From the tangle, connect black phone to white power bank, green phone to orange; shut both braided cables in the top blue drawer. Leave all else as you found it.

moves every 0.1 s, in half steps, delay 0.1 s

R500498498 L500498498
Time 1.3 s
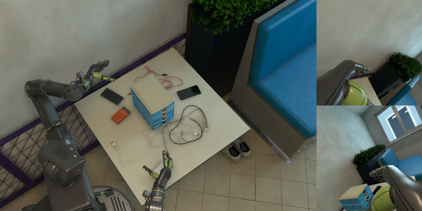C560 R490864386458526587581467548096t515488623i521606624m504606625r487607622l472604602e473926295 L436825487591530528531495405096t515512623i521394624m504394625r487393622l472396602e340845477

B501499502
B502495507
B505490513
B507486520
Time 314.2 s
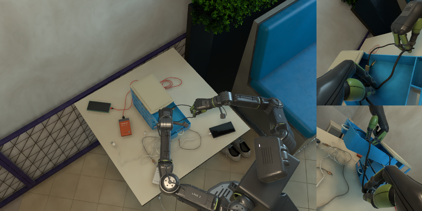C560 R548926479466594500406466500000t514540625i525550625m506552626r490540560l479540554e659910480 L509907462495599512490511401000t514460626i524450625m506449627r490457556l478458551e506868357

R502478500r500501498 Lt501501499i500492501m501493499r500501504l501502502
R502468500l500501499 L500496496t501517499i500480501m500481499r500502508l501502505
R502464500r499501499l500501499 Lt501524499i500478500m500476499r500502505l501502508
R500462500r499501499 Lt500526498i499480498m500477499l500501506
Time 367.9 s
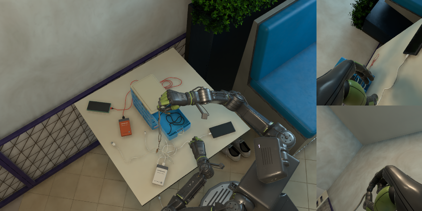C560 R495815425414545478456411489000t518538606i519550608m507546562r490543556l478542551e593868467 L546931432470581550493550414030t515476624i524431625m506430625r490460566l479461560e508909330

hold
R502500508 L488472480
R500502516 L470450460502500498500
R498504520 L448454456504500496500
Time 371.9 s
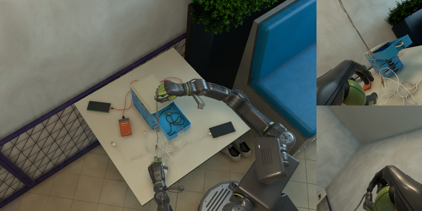C560 R492819440414545478456411489000t518538606i519550608m507546562r490543556l478542551e597871470 L496913399500578563521561424026t515473624i523433625m506432625r490460566l479461559e515872279

L498516518504476474500t500496500i500502500m500503500r500500499l500500499
L498518518504474474500t500503501i500498501m500499501r500500501l500500501
R504498500 L498516518504474476500t500498500i500501500m500501500r500500499l500500499
L498516518502476476500t500502500i500499500m500499500r500500501l500500501
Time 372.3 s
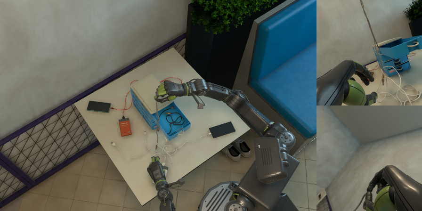C560 R492819440414545478456411489000t518538606i519550608m507546562r490543556l478542551e597871470 L495917403504576565546556431023t515471624i524433625m506434625r490460565l479461559e513879281

L498516520502476474500t500501500
L498518520504476474500
L500518520504476476500e486512526
L498518518504474476500e486510530
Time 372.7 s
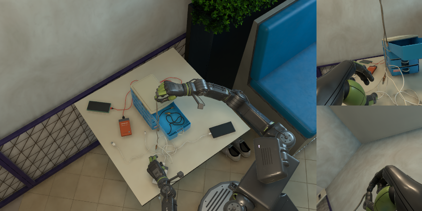C560 R492819440414545478456411489000t518538606i519550608m507546562r490543556l478542551e597871470 L494922408507573568570545444026t515473624i524432625m506433625r490460566l478461560e511884286

L498516518504474474500e488516528
L498518518502476474500i500501500
L498518520502476476500
L500518520502476476500
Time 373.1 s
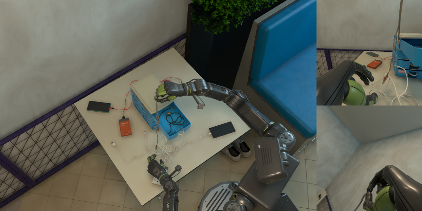C560 R492819440414545478456411489000t518538606i519550608m507546562r490543556l478542551e597871470 L493926412508570571586531460025t515473624i524433625m506433625r490460566l478461560e508887292

L500518518504476476500
L500520520504480478500
L500526522502484484500
L502532526500490492500
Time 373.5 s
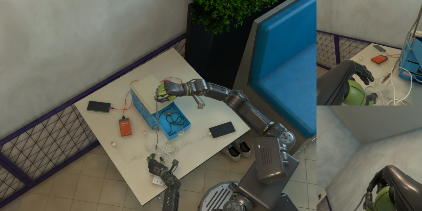C560 R492819440414545478456411489000t518538606i519550608m507546562r490543556l478542551e597871470 L493930416509567574596515475025t515473624i524433625m506433625r490460566l478461560e506891298

L506536526500496496500
L506522516
hold
hold
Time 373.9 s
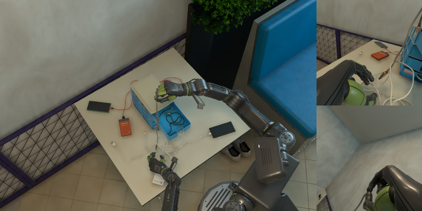C560 R492819440414545478456411489000t518538606i519550608m507546562r490543556l478542551e597871470 L493936420509567574597512478025t515473624i524433625m506433625r490460566l478461560e505896304

hold
hold
L502508512
L502518524
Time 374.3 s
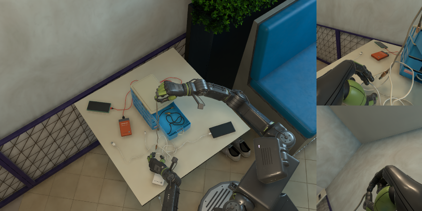C560 R492819440414545478456411489000t518538606i519550608m507546562r490543556l478542551e597871470 L493937420508567574597513478025t515473624i524433625m506433625r490460566l478461560e505896304

L502524530
L502520526
L504510516
hold
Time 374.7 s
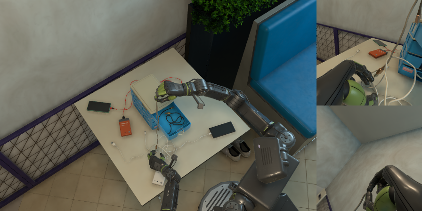C560 R492819440414545478456411489000t518538606i519550608m507546562r490543556l478542551e597871470 L493942426509567574597512478025t515473624i524433625m506433625r490460566l478461560e505900310

L502498500
Lt500496500i500504500m500505500
hold
Li500504500m500505500
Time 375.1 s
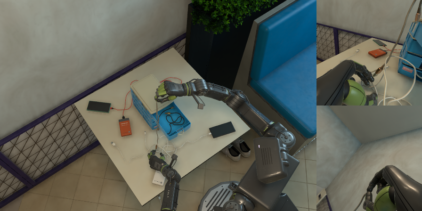C560 R492819440414545478456411489000t518538606i519550608m507546562r490543556l478542551e597871470 L493942426508567574597513478024t515473624i524434625m506434625r490460566l478461560e505901310

Lt500497500i500504500m500505500
Lt500497500i500504500m500505500
Li500504500m500505500
Lt500497500i500504500m500505500
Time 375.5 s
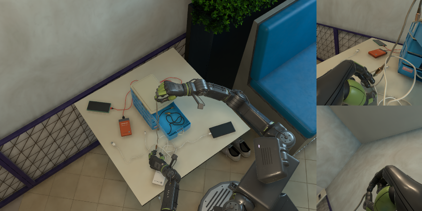C560 R492819440414545478456411489000t518538606i519550608m507546562r490543556l478542551e597871470 L493942426508567574597512478012t515468624i524440625m506442625r490460566l478461560e505901310

Lt500497500i500504500m500505500
Lt500497500i500504500m500505500
Lt499496500i500505500m500505500
Li500505500m500505500
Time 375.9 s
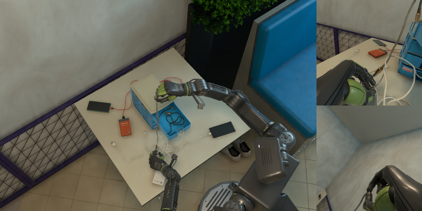C560 R492819440414545478456411489000t518538606i519550608m507546562r490543556l478542551e597871470 L493942426508567574597512478004t516464624i524445625m506447625r490460566l478461560e505901310

Lt500496500i500505500m500505500
Lt500496501i500505500m500504500
Lt500496500i500505499
Lt500495500
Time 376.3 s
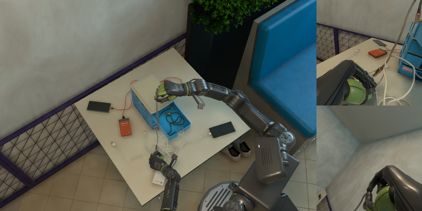C560 R492819440414545478456411489000t518538606i519550608m507546562r490543556l478542551e597871470 L493942426508567574597512478000t515462625i524449626m506452626r490460566l478461560e505901310

Lt500492499
hold
hold
Lt501492497i499503499m499505497r500500499l501500499
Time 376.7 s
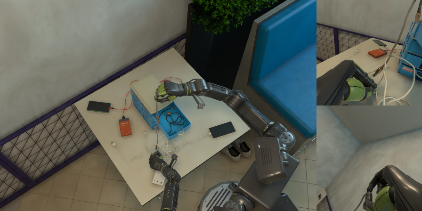C560 R492819440414545478456411489000t518538606i519550608m507546562r490543556l478542551e597871470 L493942426508567574597512478000t515460626i524452625m507451627r490460566l478461560e505901310

Lt501488495i498505498m499507496r500500497l501500497
Lt501485494i497506497m499508495
Lr500500497l501500497
Lr500500497l501500497
Lr500500497
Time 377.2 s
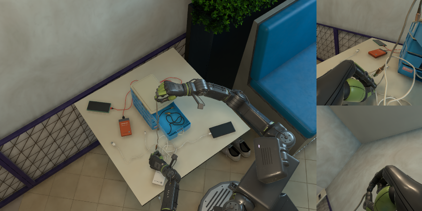C560 R492819440414545478456411489000t518538606i519550608m507546562r490543556l478542551e597871470 L493942426508567574597512478000t515458625i524452625m506452626r490460563l479461557e505901310

Lr500500497l500500498
Lr500500497l500500498
Ll500500498
Lr500499497l500499498
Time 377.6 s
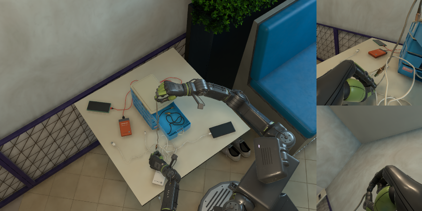C560 R492819440414545478456411489000t518538606i519550608m507546562r490543556l478542551e597871470 L493942426508567574597512478000t515458625i523452625m506452626r490460559l479461554e505901310

Lt501487496m499507497r500499498
L500496498t501496498i501498501m500498499r500500501l500500501
L498496498t500513500i502485502m501481501l500500503
L498496498t500525500i501472501m501470501r500500505l500501503e498492502
L498498498t500526500i500477500m500478500r500500505l500501506
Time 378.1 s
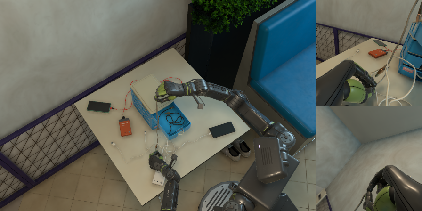C560 R492819440414545478456411489000t518538606i519550608m507546562r490543556l478542551e597871470 L493942426509567574597512478004t515462624i525445626m507442626r490460559l479460554e505900310

L496498496i499482499m499486499
L498498496i499493499m499495498
L498496496r500500502
L498496498
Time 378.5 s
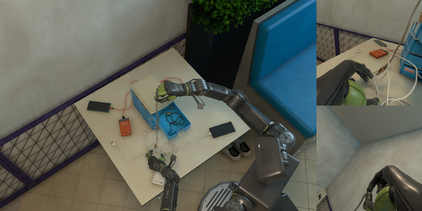C560 R492819440414545478456411489000t518538606i519550608m507546562r490543556l478542551e597871470 L492942426508567574597512478047t515484624i524422626m506423625r490460564l478461559e505899310

L498498498
L498498498
L496502498r500500501
L496506498
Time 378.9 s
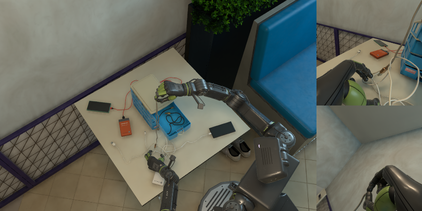C560 R492819440414545478456411489000t518538606i519550608m507546562r490543556l478542551e597871470 L491942425508567574597513478048t515485624i524422625m506422625r490460565l478461560e505899309

L498508500
L498508500
L496508500
L496508498
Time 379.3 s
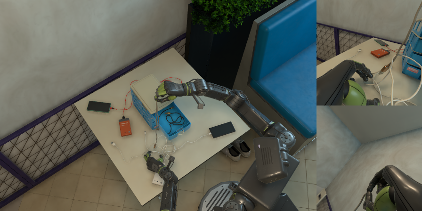C560 R492819440414545478456411489000t518538606i519550608m507546562r490543556l478542551e597871470 L489944425509567574597512478048t515485624i524422625m506422625r490460566l478461560e505900309

hold
hold
hold
hold
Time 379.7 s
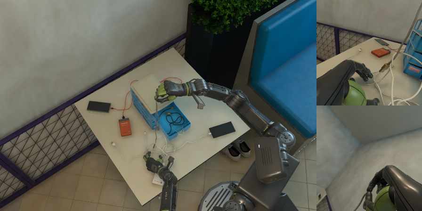C560 R492819440414545478456411489000t518538606i519550608m507546562r490543556l478542551e597871470 L489945425509567574597512478048t515485624i524422625m506422625r490460566l478461560e506900309

L498488500496508504500
L496480502492518506500
L494476502490522506500
L494478500488522508500
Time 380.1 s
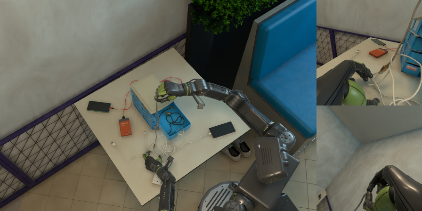C560 R492819440414545478456411489000t518538606i519550608m507546562r490543556l478542551e597871470 L488943425512569572595514471048t515485624i524422625m506422625r490460566l478461560e505898309

L494480500488522508500
L496482500490522506500t500496500i500504500m500504500
L496486502490524506500t500495500i500502500m500502500r500499499
L496490502488526508500t500496500i500503500m500503500r500499500e488444520
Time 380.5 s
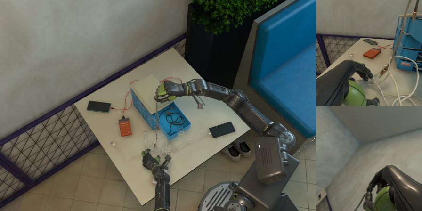C560 R492819440414545478456411489000t518538606i519550608m507546562r490543556l478542551e597871470 L487940424520576562587516453045t515483624i524424625m506424625r490460566l478461560e503889309

L496494504488526508500t500497500i500502500
L496496504488526508500t500501500i500501500m500499500
L498498504488526508500t500496500i500503500m500502500
L498496502488524510500t500501500i499500500m500501500
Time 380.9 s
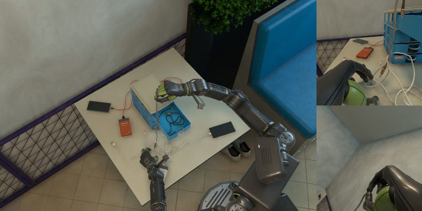C560 R492819440414545478456411489000t518538606i519550608m507546562r490543556l478542551e597871470 L486939425526582551575516436041t515481624i524426625m506425625r490459566l478461560e501877314

L498496500492514506500i500499500
Li500499500
L502498500
hold
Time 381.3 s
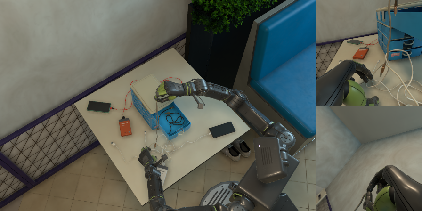C560 R492819440414545478456411489000t518538606i519550608m507546562r490543556l478542551e597871470 L485940425528585545569515429040t515481624i524426626m506426625r490459566l478461560e500867320

Lt500506500i500494500m500493500
L498498504t500507500i500493500
L494498510
L492496514
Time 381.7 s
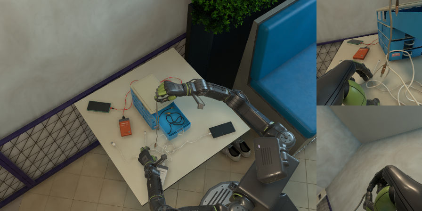C560 R492819440414545478456411489000t518538606i519550608m507546562r490543556l478542551e597871470 L485940425528585545569515429049t515485624i524421626m506421625r490459566l478461560e500867321

L492496514t500501500
L490498512500500502500
L492500512
L496504512
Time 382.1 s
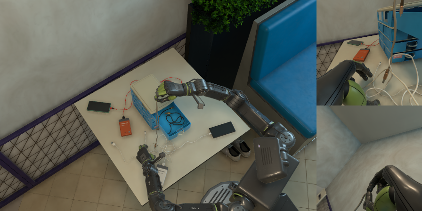C560 R492819440414545478456411489000t518538606i519550608m507546562r490543556l478542551e597871470 L482939428528585545569515429054t515488624i524419626m506419625r490459566l478461560e500865325

L502508512
L506516512
L510522512
L512524512
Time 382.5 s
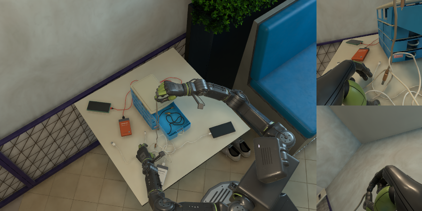C560 R492819440414545478456411489000t518538606i519550608m507546562r490543556l478542551e597871470 L482943431527585544569515429054t515488624i524419626m506419625r490459566l478461560e500867328

L510520510500500500500t500494500i500505500m500505500
L508512506
L506502500i500505500
L506498496t500496500i500505500m500504500
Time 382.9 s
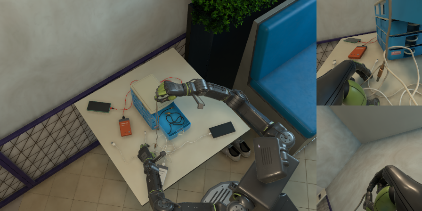C560 R492819440414545478456411489000t518538606i519550608m507546562r490543556l478542551e597871470 L483947432528585544568515429047t515484624i524422626m506423625r490459566l478461560e500872329

Lt500496500i500505500m500504500
L504498498i500505500m500504500
Lt500496500i500505500m500504500
Lt500496500i500506500m500504500
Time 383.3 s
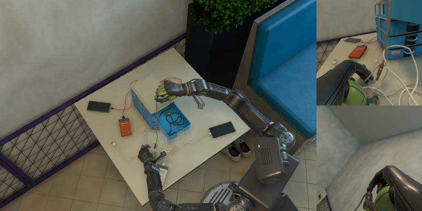C560 R492819440414545478456411489000t518538606i519550608m507546562r490543556l478542551e597871470 L484947432528585544568515429036t515479624i524429626m506428625r490459566l478461560e500873328

Lt500496500i500506500m500504500
Lt500496500i500506500m500504500
Lt500496500i500506500m500504500
Lt500496500i500506500m500504500
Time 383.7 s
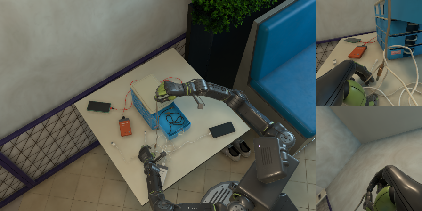C560 R492819440414545478456411489000t518538606i519550608m507546562r490543556l478542551e597871470 L484947432528585544568515429026t515475624i524436626m506433625r490459566l478461560e500873328

Lt500495500i500506500m500504500
Lt500495500i500506500m500504501
Lt500495500i500506500m500504501
Lt499495500i500506500m500505500
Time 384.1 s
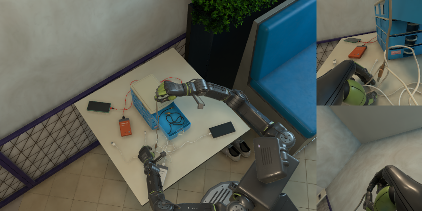C560 R492819440414545478456411489000t518538606i519550608m507546562r490543556l478542551e597871470 L484947432528585544569515429016t516470624i524442626m506437625r490459566l478461560e500873328

Lt499495500i500507500m500506500
Lt500495500i500507499m500506500
Lt500495500i500506498m500506500
Lt500495500m500506500
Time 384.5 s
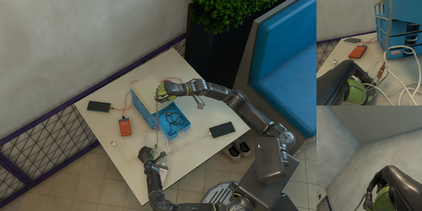C560 R492819440414545478456411489000t518538606i519550608m507546562r490543556l478542551e597871470 L484947432528585544569515429001t515464625i524451625m506444626r490459566l478461560e500873328

Lt500495500m500506500
Lt500494500m500506500
Lt500493500
Lt500493499m500504499
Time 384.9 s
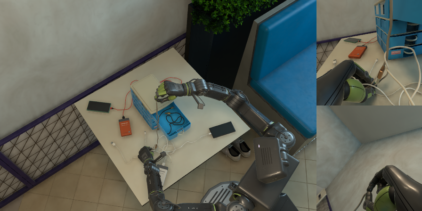C560 R492819440414545478456411489000t518538606i519550608m507546562r490543556l478542551e597871470 L484947432528585544569515429000t515460625i525452625m506450626r490459566l478461560e500873328

Lt500495498i499500500
Lt501489497i498504499m499506497r500500499l501500499
Lt501485495i497506498m499508496r500500497l501500497
Lt501484495
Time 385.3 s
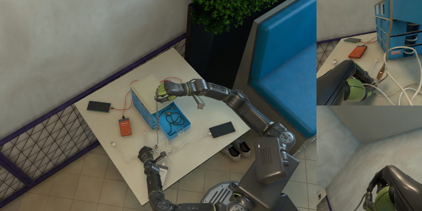C560 R492819440414545478456411489000t518538606i519550608m507546562r490543556l478542551e597871470 L484947432528585544569515429000t515458625i524452625m506451627r490459566l479461559e500873328

Li498506498m499508496r499500497
Lr499500497l501500497
hold
Lr500500497
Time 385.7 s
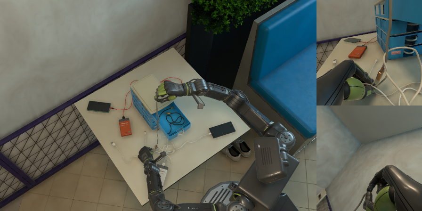C560 R492819440414545478456411489000t518538606i519550608m507546562r490543556l478542551e597871470 L484947432528585544569515429000t516457625i524452625m506453626r490460562l479461556e500873328

Lr500499497l500500498
R504490500t501508496i502492494m500499501 Ll500500498
R506478500t501509496i502491494 Lr500499497l500499498
R508466500
